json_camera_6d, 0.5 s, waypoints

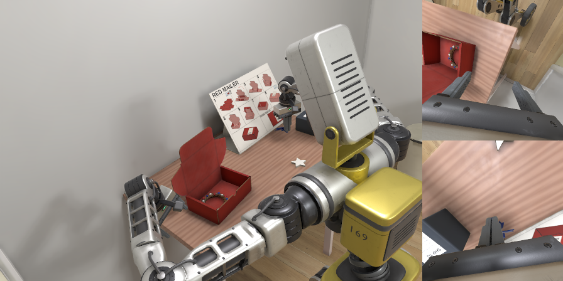R 341 -56 1461, 12 84 53, -91 31 -28, 1. L -112 245 1003, 36 57 73, -51 78 -36, 89. Base. Camera 843, -12 -84 -53
{"right": {"position": [0.341, -0.056, 1.461], "rotation": [0.394, 0.446, -0.804, -0.911, 0.306, -0.276], "gripper": 0.001}, "left": {"position": [-0.112, 0.245, 1.003], "rotation": [0.780, 0.244, -0.576, -0.510, 0.782, -0.359], "gripper": 0.089}, "base": [0.000, 0.000, 0.000]}

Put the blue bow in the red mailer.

{"right": {"position": [0.270, -0.050, 1.359], "rotation": [0.133, 0.522, -0.842, -0.986, 0.152, -0.061], "gripper": 0.003}, "left": {"position": [-0.112, 0.245, 1.003], "rotation": [0.780, 0.244, -0.576, -0.510, 0.782, -0.359], "gripper": 0.089}, "base": [0.000, 0.000, 0.000]}
